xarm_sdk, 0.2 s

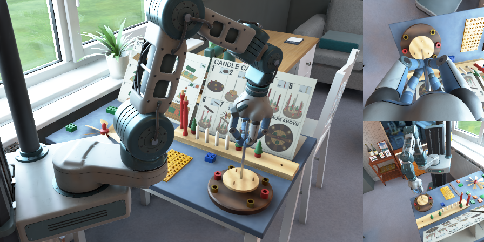R 521 -36 197, -5 6 -100, 33 94 4, 1, tips 0 -8 156, 12 0 158, 0 12 157, -8 0 157. Base. Camera 13 -764 757, 33 80 -50, 92 -38 0
arm.set_servo_cartesian([521.0, -36.2, 196.9, 177.5, -3.7, 160.9])
arm.set_gripper_position(5)
arm.move_thumb(0.0, -8.4, 156.0)
arm.move_index(12.4, 0.0, 157.5)
arm.move_middle(0.0, 11.5, 156.9)
arm.move_ring(-8.1, 0.0, 156.7)
base.move(0.0, 0.0, 0.0)

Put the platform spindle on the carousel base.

arm.set_servo_cartesian([521.0, -36.2, 191.8, 177.5, -3.7, 160.9])
arm.set_gripper_position(0)
arm.move_thumb(0.0, 6.7, 147.0)
arm.move_index(-19.5, 0.0, 134.6)
arm.move_middle(-1.0, -19.4, 134.9)
arm.move_ring(12.9, 0.0, 143.6)
base.move(0.2, 0.0, 0.0)
